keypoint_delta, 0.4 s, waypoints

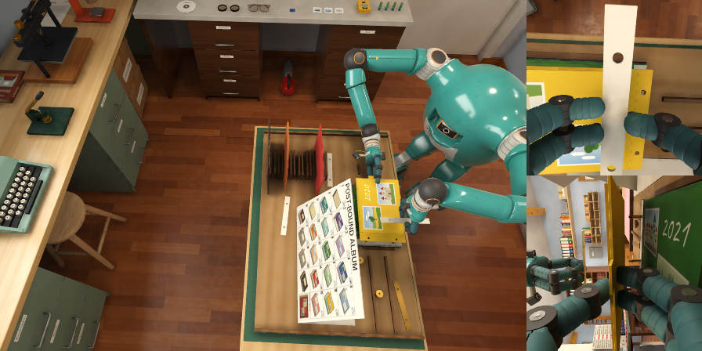R 443 1108 576, -5 1 -100, -2 100 1, 0, tips 0 -8 145, 12 8 146, -12 7 146. L 491 1046 391, 7 100 0, -5 0 -100, 14, tips 0 16 130, 12 -15 131, -12 -15 131. Base. Camera 2002, 0 88 48, 100 0 0

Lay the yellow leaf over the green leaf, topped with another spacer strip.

R499510499502506499502506500t500524486i500482491m500481491 L500500500501500514499500486t500497498i500503499m500503498
